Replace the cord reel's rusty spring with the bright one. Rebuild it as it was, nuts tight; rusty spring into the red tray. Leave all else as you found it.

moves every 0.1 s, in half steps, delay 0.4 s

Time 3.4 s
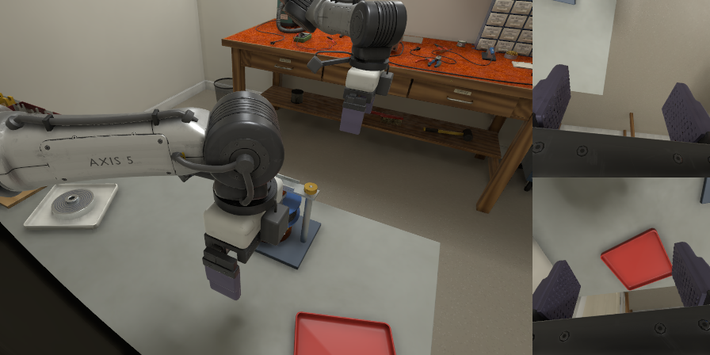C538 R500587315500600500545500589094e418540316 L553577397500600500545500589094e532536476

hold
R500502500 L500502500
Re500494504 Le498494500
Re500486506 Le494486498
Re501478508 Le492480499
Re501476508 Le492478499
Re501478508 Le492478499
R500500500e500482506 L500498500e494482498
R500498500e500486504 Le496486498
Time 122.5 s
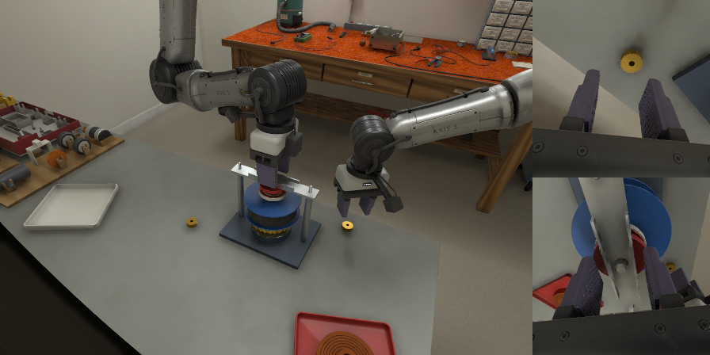C538 R510595373500600500545500589044e453569429 L555623378500600500403500476042e628540370

R446504500500462500500 L500500502500384500500
R446510502500460500500 L500500502500384500500
R448514502500462500500 L500500500500386500500
R450518502500462500500 L500500500500386498500
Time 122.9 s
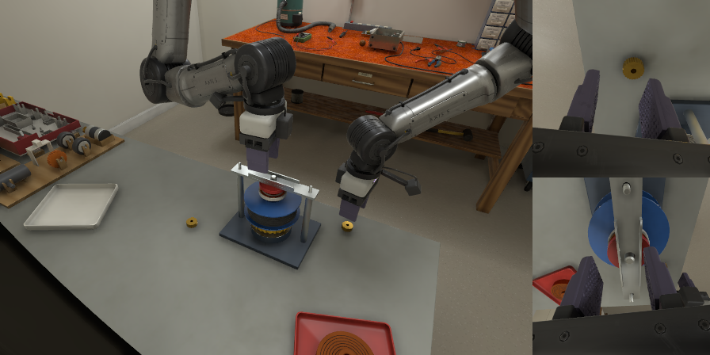C538 R503588373500600500533500595044e449568426 L555623378500600500451500413042e624534391

R452520500500462500500 L500500500500388498500e423476570
R452524500500462500500 L498500500498404500500e462488531
R456530499500462500500 L502500498498424500500e494498504
R460534501500460500500 L502500500500456500500
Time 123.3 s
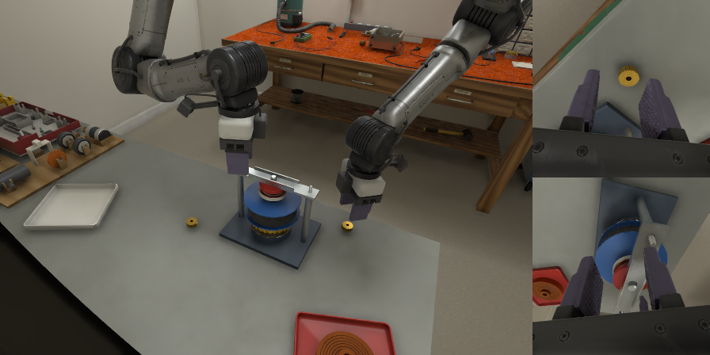C538 R493590373500600500505500600044e435563426 L556623379499600501532501405042e610527413

R460536501500460500500 L500498500500484500500e502500500
R464538501500462500500
R466542501500462500500 L500500500
R468544500500462500500
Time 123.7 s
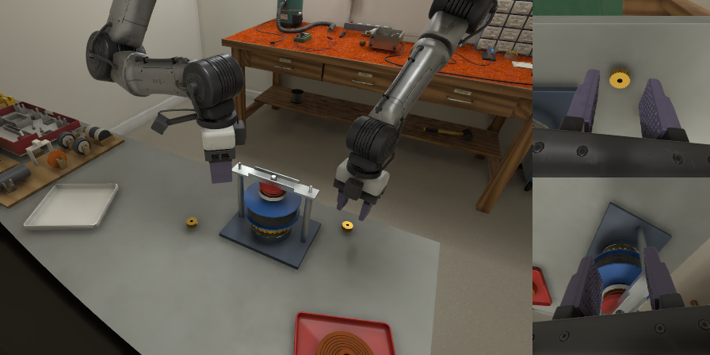C538 R483595373500600500477500597044e422557426 L556623378500600500582500443042e600524422

R470544500500462500500
R470542500500462500500
R470542502500462500500
R470544502500462500500
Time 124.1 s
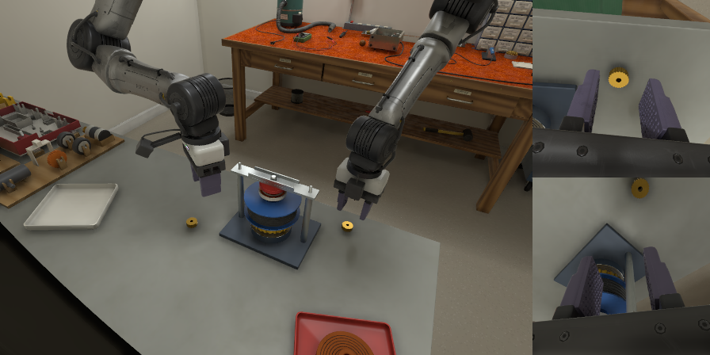C538 R475604373500600500451500587044e414552426 L556623379500600500584500445042e601524422

R472544500500462500500
R472542500500464500500
R474536500500468500500
R480526502500476500500
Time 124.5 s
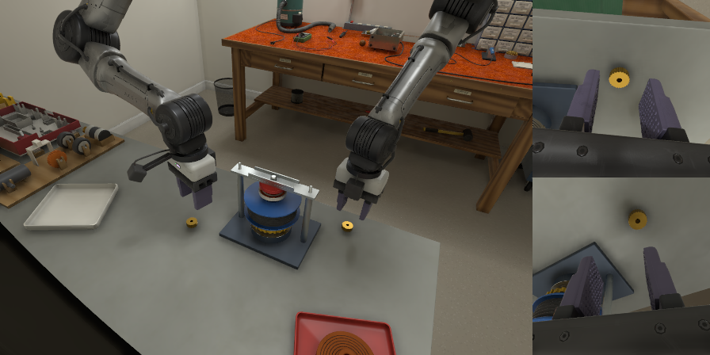C538 R469613373500600500429500570044e410548425 L556623379500600500583500445042e601524422

R488516501500484500500
R494508500
hold
hold
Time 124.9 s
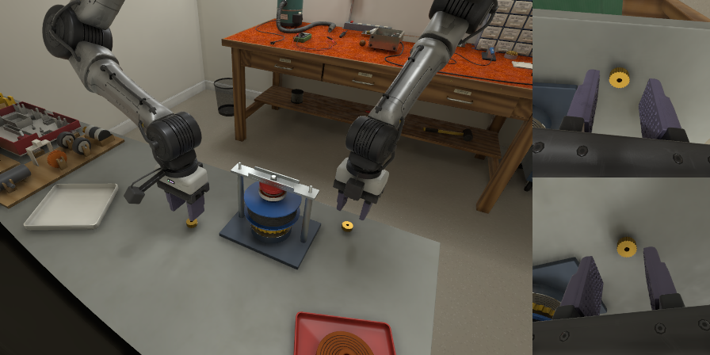C538 R464621373500600500414500550044e407546424 L556623379500600500583500445042e601524422

hold
R504510504 L498510496
R507520508 L493520492
R509534513 L491532487
R509542515 L489540485
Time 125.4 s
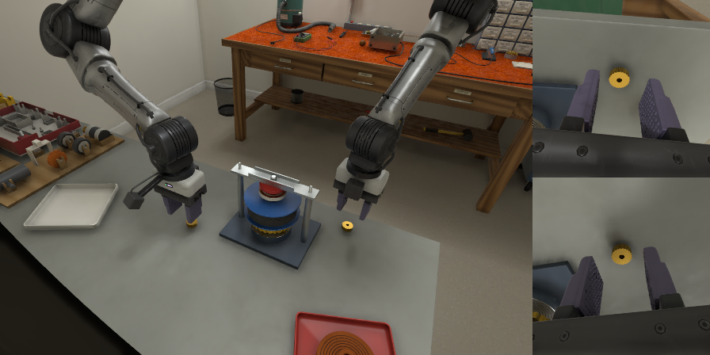C538 R462623373500600500411500546044e406545423 L556623379500600500583500445042e601524422

R509538511 L493538488
R504528504 L498528494
L500514498
R500504502
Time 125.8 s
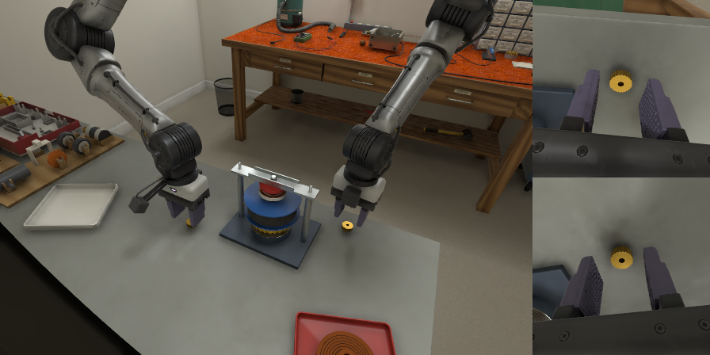C538 R464628375500600500411500546044e408546424 L554628377500600500583500445042e599527420

hold
R498500500500500500460 L500500500500500500460
R500500500500500500460 L500500500500500500460
R500500500500500500460 L500500500500500500460
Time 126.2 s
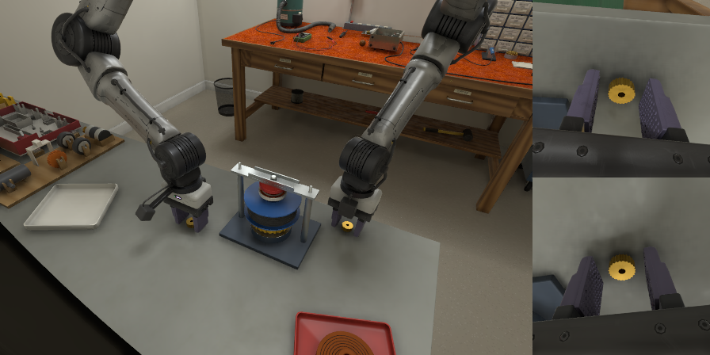C538 R465633376500600500411500546044e410549424 L554633376500600500583500445042e598532417

L500500500500500500463
R500500500500500500460
R500500500500500500467
hold
hold
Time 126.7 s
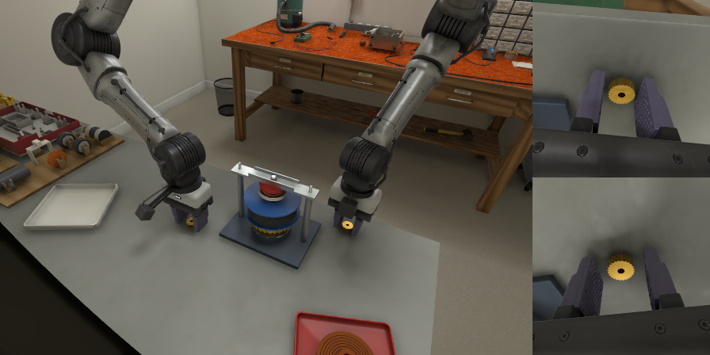C538 R464633376500600500411500546042e410549424 L554633376500600500583500445028e598532417

R500494500 L500492500
R500482500 L500480500
R502460500500498500500 L498460502
R506436500500496500500 L496436502500498498500e513466519
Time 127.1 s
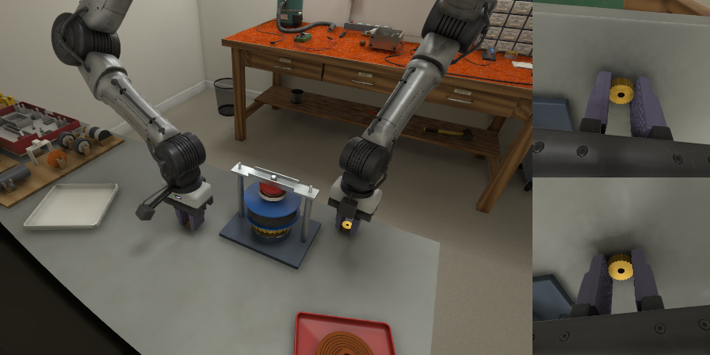C538 R465633376500600500411500546023e410549424 L554633376500600500583500445023e598532417

R510428501500488500500 L492426505500488500500e519462517
R514438503500476500500 L490434507500476500500e513466515
R518450505500466500500 L487444509500466500500e501470518
R522456504500462500500 L483450511500462500500e514480503
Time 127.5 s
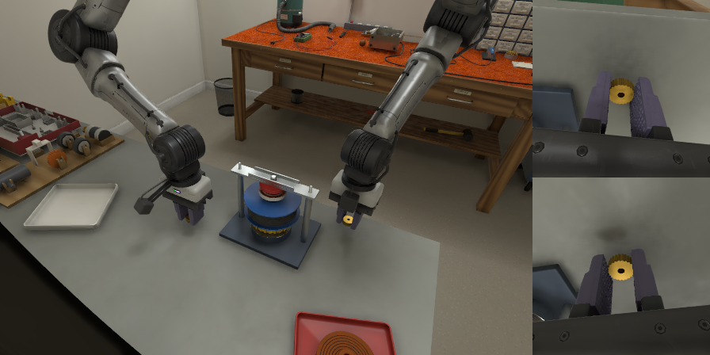C538 R465627376500600500411500545023e409547424 L553627376500600500583500445023e598529419

R524458504500462500500 L481452511500462500500e541492481
R526458502500464500500 L483450511500462500500e552498468
R524456504502464500500 L483450511500462500500e544500471
R524456504502462500500 L481450511500462500500e530500478
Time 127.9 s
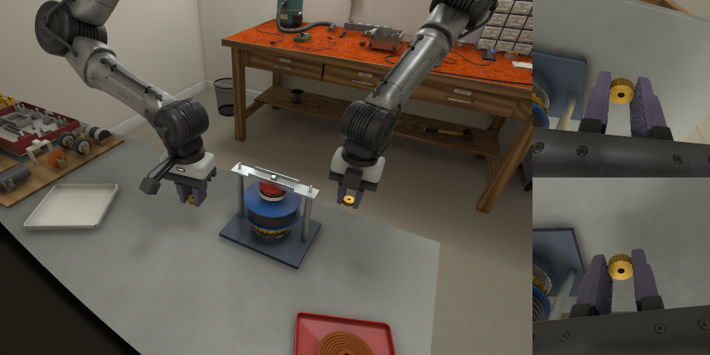C538 R468615377500600499404500528023e405544423 L551614377500600500592500461023e601522423

R524458504500462500500 L478452506500464500500e513500491
R524458504500462500500 L474454500502464500500e492500505
R525458506500462500500 L469458492502462500500e479506512
R524456504500464500500 L465464483500462500500e473518508
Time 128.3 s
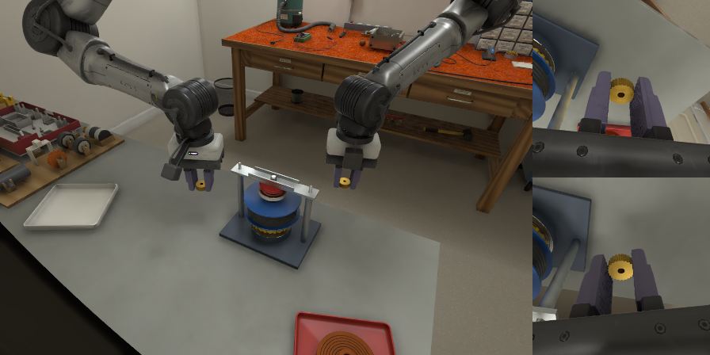C538 R473606378500600500400500502023e403542417 L547603380500600500599499488023e609521418

R524458504502464500500 L464472475500462500500e470530500
R526458504502462500500 L461480467500462500500e465542495
R533466506500462500500 L463488461500462500500e463548489
R539474507500462500500 L465496461500464500500e461550485
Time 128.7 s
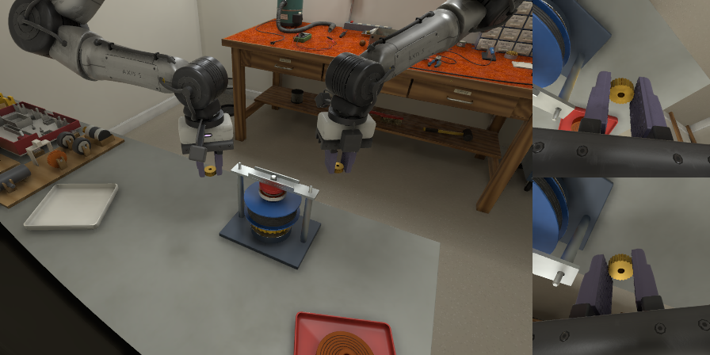C538 R478597379500600499403500474023e403540410 L542594379501600500599499515023e609521418

R541488507500464500500 L467498460500464500500e464550481
R539502507500468500500 L469500460500466500500e461544485
R533512506500474500500 L474500468500472500500e463532491
R522512504500482500500 L482500479500482500500e477522492
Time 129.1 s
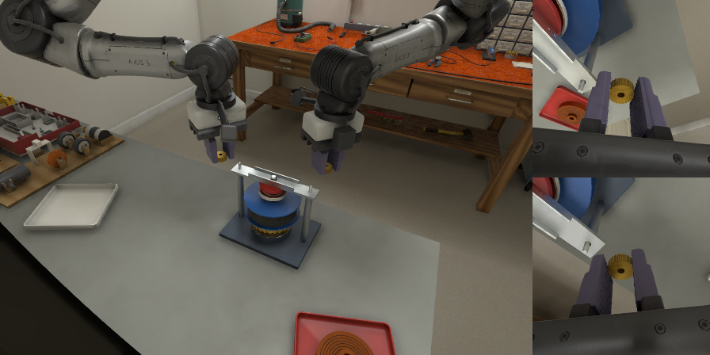C538 R484589380500600500414500449023e404538400 L534590372500600500591500541023e602529417

R512508503500488500500 L491500489500490500500e491514491
Le500508494
hold
hold
